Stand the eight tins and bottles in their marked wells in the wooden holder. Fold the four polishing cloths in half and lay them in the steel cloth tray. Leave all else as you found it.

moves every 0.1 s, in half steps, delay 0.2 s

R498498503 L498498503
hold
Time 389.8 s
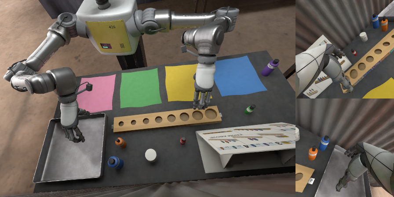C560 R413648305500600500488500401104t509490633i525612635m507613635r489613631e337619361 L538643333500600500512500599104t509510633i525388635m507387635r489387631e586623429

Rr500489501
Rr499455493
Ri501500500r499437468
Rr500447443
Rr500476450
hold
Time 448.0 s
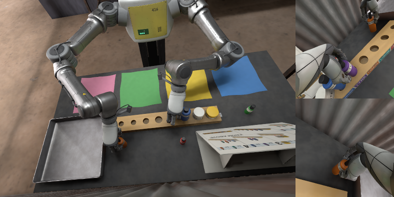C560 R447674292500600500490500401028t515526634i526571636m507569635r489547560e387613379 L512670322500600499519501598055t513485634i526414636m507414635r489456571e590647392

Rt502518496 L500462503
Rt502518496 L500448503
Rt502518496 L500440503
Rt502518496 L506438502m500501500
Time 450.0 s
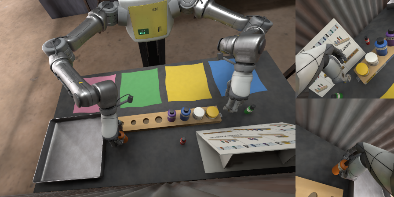C560 R452659295500600499492499400028t515526634i526571636m507569635r489547560e388605379 L574650326500600500516500599049t513482634i526417636m507416635r489456571e624633418

R557494537500494500500 L596500509
R552494537503494500500 L592504508501498498500
R552496537503494500500 L586508509
R552496537500494500500 L570518508500498500500
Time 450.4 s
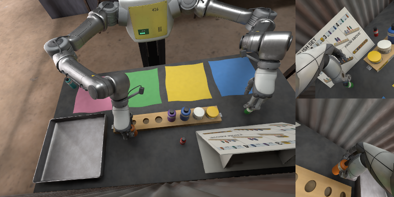C560 R465658302499600499496499400028t515526634i526571636m507569635r489547560e392604378 L596651328500600500516500599049t513482634i526417636m507417635r489456571e631630429

R552496537500494500500 L551532507500498500500
R555496536501494498500 L533548506t500499500i500501500
R554496535501494498500 L513562502
R552496537500494500500 L502566501
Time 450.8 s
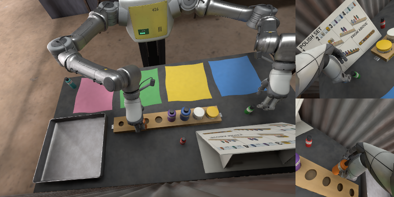C560 R477657310499600500500500400028t515526634i526571636m507569635r489547560e397603376 L610657329500600500514500599049t513482634i526417636m507417635r489456571e635630436

R551496535500494500500 L498562503t500494500i499503500m500503500r500500499
R548498533 L498552503t500499500i500502500m500501500r500500501
R538504526500496500500 L496544502t500498500i500502500m500501500
R525512520 L496536502t500501500i500499500
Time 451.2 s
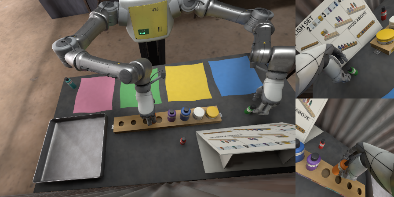C560 R489657317500600500505500400028t515526634i526571636m507569635r489547560e404602374 L611671329500600501514499599044t514479634i525419636m507419635r489456571e635636438

R515518513501498498500 L496526502m500501500
R506520509m499493498 L498518503
R499520504 L498512503
R496516502t504519496 L499506502t501496500i500504500m500502500
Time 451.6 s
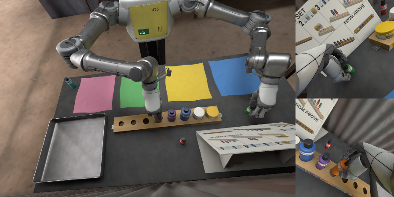C560 R494661321500600500507500400028t515526634i526571636m507569635r489547560e408603373 L611678329500600500514500599044t514479634i525419636m507419635r489456572e634640439

R497510500 Lt501495500i500506500m500504500
R499504502 Lt501495500m500504500
Lt501496500i500506500m500504500
Lt501496500i500506500m500504500
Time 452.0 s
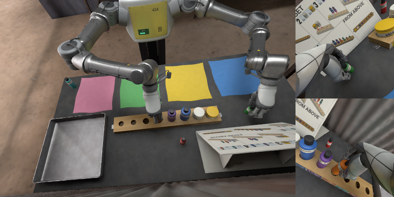C560 R494664321500600500507500400028t515527635i526571636m507569636r489547560e408605372 L611680329500600500514499599036t514475634i525423636m507422635r489456572e634641439

Lt501496500i500506500m500504500
Lt501496500i500506500m500504500
Lt501496500i500506500m500504500
Lt501496500i500501499m500504500
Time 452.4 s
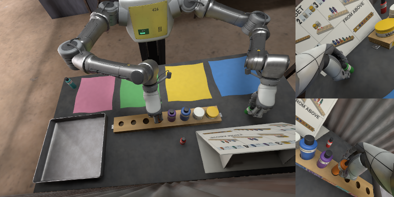C560 R494664321500600500507500400028t515527635i526571636m507569636r489547560e409605372 L611680329500600500514500599026t515471634i525430636m507427635r489456572e634641439

Lt500501500m500504500
R496498502 Lm500504500
R494500501 L496496502m500504500
Li500499500m500504500
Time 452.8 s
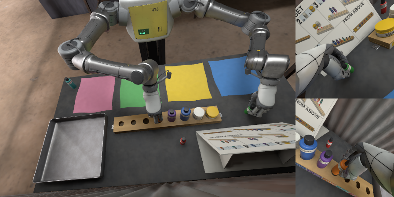C560 R494664321500600500507500400028t515527635i526571636m507569636r489547560e409605372 L611680329500600500514500599022t515470635i526431635m507432635r489456572e634641439

L496498502m500505500
L496498502t500496499i500499500m500501499r500500499
Lt501490498i500503500m500501499r500500498
Lt501491498m500501498r500500497
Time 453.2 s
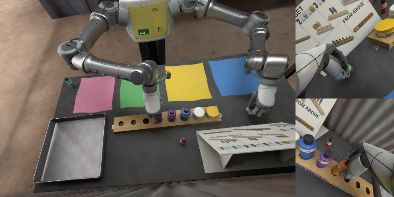C560 R494664321500600500507500400028t515527635i526571636m507569636r489547560e408605372 L611680329500600500514500599022t515471634i526430635m507436635r489456572e634641439

Lt500493498i499504499m499503498r500500497
R496498502 Lt500493498i499506498m499504498r500500497
R496502502 Lt500491498i499507498m500504499r500500497
R496504502 Lt500491498r500500497
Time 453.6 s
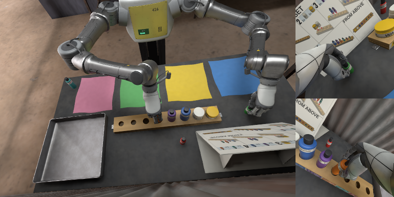C560 R494664321500600500507500400028t515527635i526571636m507569636r489547560e408605372 L611680329500600500514500599017t516467634i526430635m506437634r489456568e634642439

R496508502 Lt500490498i499507498r500500497
R498510503 Lt500489497i498508498m500504499r500499497
R498510503 Lt500489497r500499497
R498508503 Lt500489497r500499497
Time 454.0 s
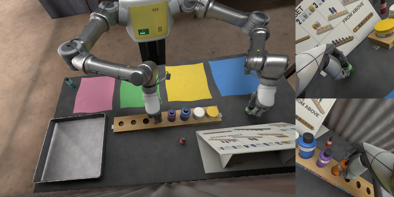C560 R493666321500600500507500400028t515527635i526571636m507569636r489547560e408606372 L611680329500600500514500599016t516467634i526431635m507438634r489456565e634642439

R498508503 Lt500488497
R497510500 Lt500488497r500499498
R497510500 Lt500488497
R499510502 Lt500488496i499509497r500499499
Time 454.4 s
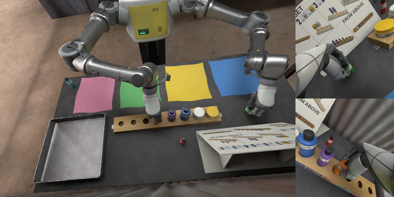C560 R493669321500600500507500400028t515527635i526571636m507569636r489547560e408607372 L611680329500600500514500599016t516467634i525431635m507438634r489455561e634642439

R499506504t505518495i497488496 Lt500488496
R498504503 Lt499488496
Lt499488497
Lt499488497
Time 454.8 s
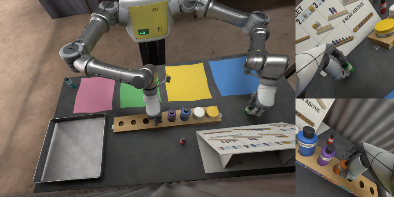C560 R493671321500600500507500400028t515526635i526571636m506569636r489547560e408609372 L611680329500600500514500599016t516467634i526431635m507438634r489454560e634642439

Lt499487496
Lt499486496
Rt503514497i499492498m500495498 Lt499486496i498509497
Rt501505499i500497499m500498499 Lt499486496
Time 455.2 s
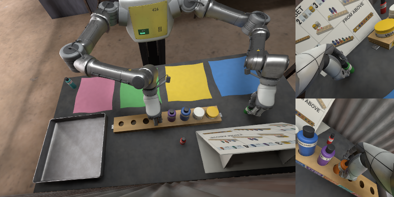C560 R493671321500600500507500400028t515526634i525571635m506569635r489547560e408609372 L611680329500600500514500599016t516467634i526431635m507438634r489454560e634642439

Rt500499500i500501500m500501500 Lt499486496i498510497m500504498
Lt499485496
Rt500499500i499501500m500501500 Lt499485496
Rm500501500 Lt499485496
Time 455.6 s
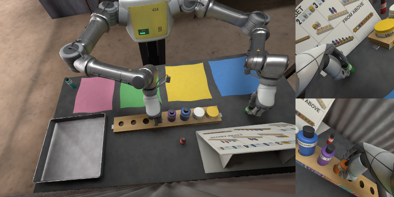C560 R493671321500600500507500400030t514525634i526572635m506570635r489547560e408609372 L611680329500600500514500599016t516467634i526431635m507438634r489454560e634642439

Rt500498500i500503500m500503500 Lt499485496
Rt499494500i500507500m500508500r500499503 Lt499485496
Rt499492500i501510500m500512500r500499506 Lt499485496
Rt499495500r500499506 Lt499485495
Rt500499500r500499506 Lt499485495
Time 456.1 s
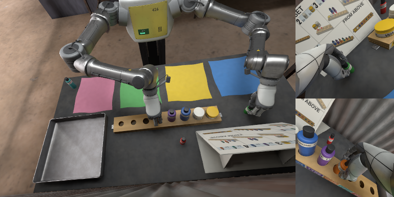C560 R493671321500600500507500400037t514522634i525576636m506574636r489546561e408609372 L611680329500600500514500599016t516466634i526431635m507438634r489454560e634642439

Rr500498505 Lt499485496
Lt498486496
Rr500499502 Lt498486496
Lt498486496
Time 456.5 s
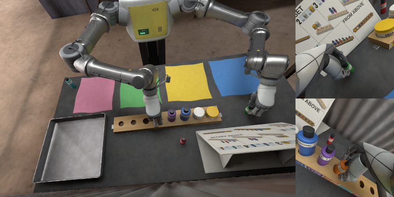C560 R493671321500600500507500400050t513518634i526584636m506584636r489544569e408609372 L611680329500600500514500599016t516466634i526431635m507438634r489454560e634642439

Lt498485496
Lt498485496
Lt498485496m500504499
R499490502 Lt498486495
R499482502 Lt498486495i498511497
R498466503 Lt498486495
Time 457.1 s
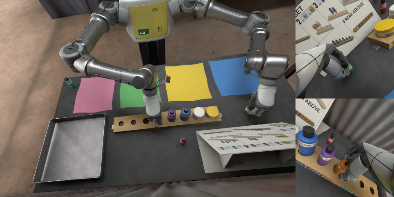C560 R493671321500600500507500400050t513518634i526584636m506584636r489543571e408609372 L611680329500600500514500599016t516466634i526431635m507438635r489454560e634642439

R498452503 Lt498486495
R496442502 Lt498485495
R492438504 Lt498485496
R480442511500502500500 Lt498485496
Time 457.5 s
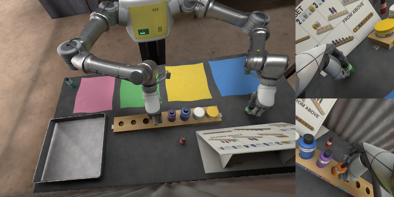C560 R494663321500600500507500400050t513518634i526584636m506584636r489543571e408605372 L611680329500600500514500599016t516467634i526431635m507438635r489454560e634642439

R465456519500504500500 Lt498485496
R443470529500506500500 Lt497485495
R425484538500510500500 Lt497485495
R413494544500512500500 Lt497485495
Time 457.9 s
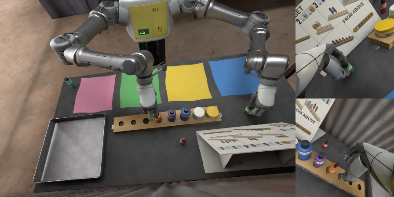C560 R488652323500600500505500400050t513518634i526584636m506584636r489543571e404599375 L611680329500600500514500599016t516467634i526431635m507438635r489454560e634642439

R406498547502512501500 Lt497486495
R404500547502510501500 Lt497486495
R405500549502510501500 Lt497486496m500503499
R404500550502512501500 Lt497486496
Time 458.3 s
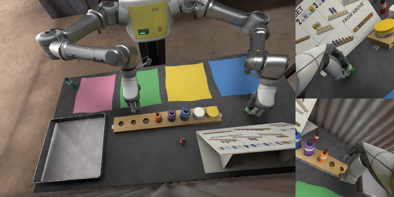C560 R470651333500600499496499400050t513518634i526584636m506584636r489543571e388596381 L610680329500600500514500599016t516467634i526431635m507438635r489454560e634642439

R404500547502512501500 Lt497486496
R404500547502512501500 Lt497485496
R402500549502512501500 Lt497485496
R404500550502512501500 Lt497485496
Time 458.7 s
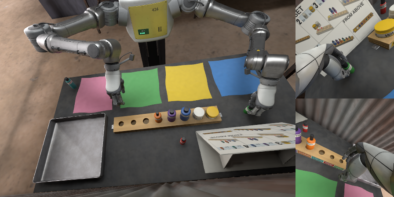C560 R449651343500600499488499401050t513518634i526584636m506584636r489543571e371595393 L611680329500600500514500599016t516467634i526432635m507438635r489454560e634642439

R405500549502512501500t500499500 Lt497486495
R404500547502512501500 Lt497486495
R404500547502512501500 Lt496486495
R405500549503512500500 Lt496486496
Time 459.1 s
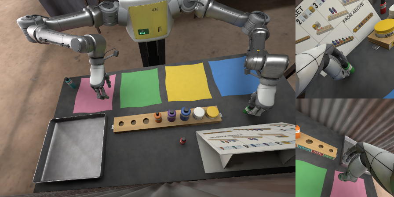C560 R429651353500600499479499402050t513518634i526584636m506584636r489543571e355593410 L610680329500600500514500599016t516467634i526432635m507438635r489454560e634642439

R405500549503512500500 Lt496486496
R405500549502512501500 Lt496486496
R406500547500512500500 Lt496486496
R408498548500512500500 Lt496486496i499511496
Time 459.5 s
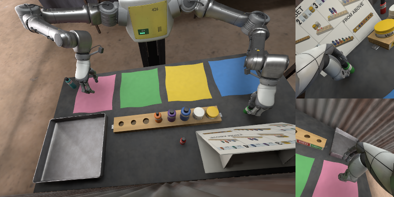C560 R409652363500600500471500404051t513517634i526584636m506584636r489543571e344591432 L610680329500600500514500599016t516467634i526432635m507438635r489454560e634642439

R407498550502512501500i500501500m500501500 Lt496486496
R405498549502512501500 Lt496485496
R406498547500512500500 Lt496485496i498510497
R408500548500512500500 Lt496485496m499502499
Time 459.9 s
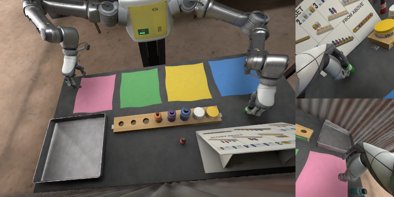C560 R388652373500600500462500407051t513517634i526584636m506584636r489543571e339588458 L610680329500600500514500599016t516467634i526432635m507439635r489454560e634642439

R408500548500512500500e514488595 Lt496485496
R409500546500512500500e517494585 Lt496485496
R413504544500512500500e518494571 Lt496486495m500502499
R427514539499510502500 Lt496486495
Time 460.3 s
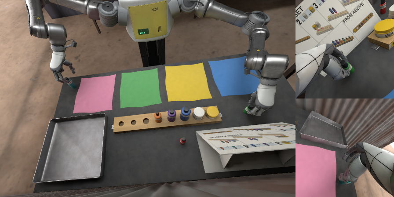C560 R371652382500600500455500411052t513517634i526585636m506585636r489543571e342584481 L610680329500600500514500599015t516467634i526432635m506439635r489454560e634642439

R443526529499506502500 Lt496486495i498511496
R466540518502504501500 Lt496486496
R484550509i500499500m500499500 Lt496486496
R495554504 Lt496486496
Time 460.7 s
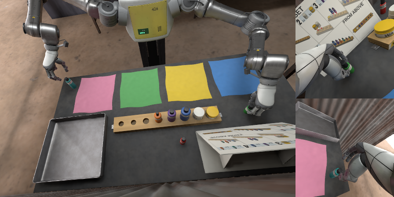C560 R354656390500600499449499414052t513517634i526585636m506585636r489543571e346582494 L610680329500600500514500599015t516467634i526432635m506439634r489454560e634642439

R500550503t500501500 Lt496486496
R500544503 Lt495485496
R500536503e491510482 Lt495485496m500501500
R500532503 Lt495485496
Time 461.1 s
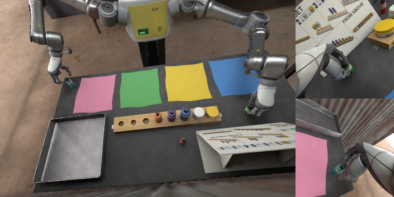C560 R353668391500600500449500414050t513517634i526584636m506584636r489543571e345582491 L610680329500600500514500599015t516467634i526432635m506439634r489454560e634642439

R500526503 Lt495486495
R500516503 Lt495486495m500502499
R500510503 Lt495486495
Lt495486496
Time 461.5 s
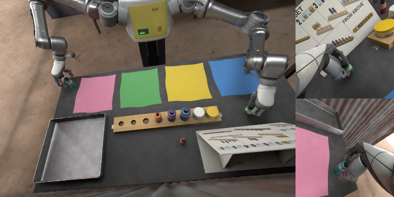C560 R352674391500600500449500414050t513518634i526584636m506584636r489543571e343583487 L610680329500600500514500599015t516467634i527432635m506439635r489454560e634642439

L500498503t495486496
Lt495486496
Rt501504500i500496500m500496500 Lt495486496
Rt501505500i500495500m500494500 Lt495486496
Rt501505500i500495500 Lt495486496
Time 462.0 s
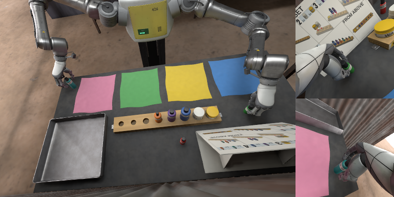C560 R353676391500600500449500414050t513518634i526584636m506584636r489543571e343583486 L610680329500600500514500599015t516467634i527432635m506439635r489454560e634642439

Rt501505500i500495500m500494500 Lt495486495i497511496
Rt501505500i500495500m500494500 Lt495486495
Rt501505500i500495500m500494500 Lt495486496
Rt501505500i500494500m500494500 Lt495486496
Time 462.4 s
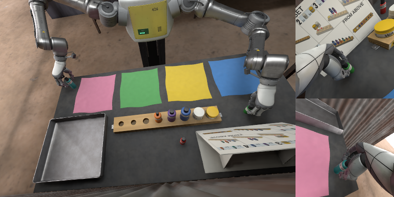C560 R353676391500600500449500414038t514523634i526578636m506577636r489543571e343583486 L610680329500600500514500599015t516467634i526432635m506439634r489454560e634642439

Rt501505500i500494500m500494500 Lt494486496
Rt501505500i500494500m501497500 Lt494485496
Rt500500499i500497500m500500499 Lt494485496
Rt501508498i499497499m500496498 Lt494485496
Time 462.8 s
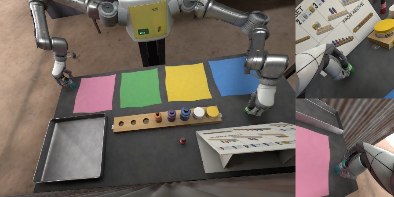C560 R353676391500600500449500414026t515528635i526571636m506571636r489543571e343583487 L610680329500600500514500599016t516467634i525432635m506439634r489454560e634642439

Rt501514496i499494498m500492497r500500497 Lt494485496
Rt501514497i499495498 Lt494485495
Rt501513497r500500497 Lt494485495
Rt501513497r500500497 Lt494485495
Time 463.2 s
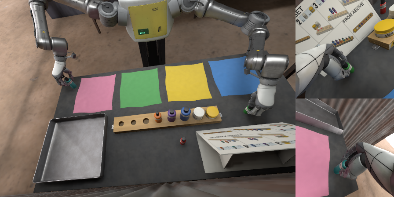C560 R353676391500600500449500414025t515529634i526569636m507570635r489543570e343583487 L610680329500600500514500599016t516467634i525432635m506439634r489454560e634642439

Rt501513497r500500497 Lt494486495
Rt501513497r500500497 Lt494486495
Rt501513497r500501497 Lt494486496
Lt494486496
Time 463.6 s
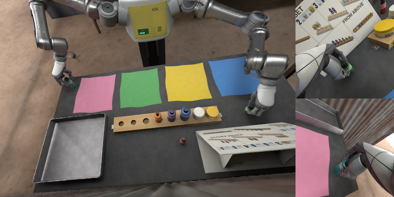C560 R353676391500600500449500414024t515529634i526569635m507570636r489543566e343583486 L610680329500600500514500599016t516467634i525432635m506439634r489454560e634642439

Rt501513497r500501497 Lt494485496
Lt494485496
Lt494485496
Rt501513497r500501499 Lt494485495
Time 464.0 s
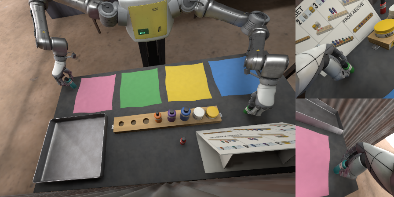C560 R353676391500600500449500414024t515529634i526569635m507570636r489544563e343583486 L610680329500600500514500599016t516467634i525432635m506439634r489454560e634642439

Lt494485495
Lt494485495
R502498501t501513497r500501499 Lt494485495
Lt494485495
